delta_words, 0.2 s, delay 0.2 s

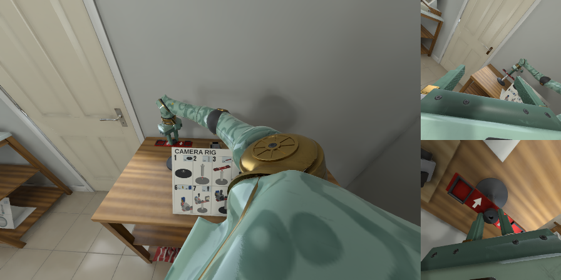R -199 476 596, 0 100 0, -62 0 -78, 31. L -415 304 -154, -27 7 96, 86 -43 28, 110. Base. Head -63 38. Camera 647, 0 62 79, 100 0 0

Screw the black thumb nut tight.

R right 0 ccw 1 open 15 L right 0 B500500500 E501500
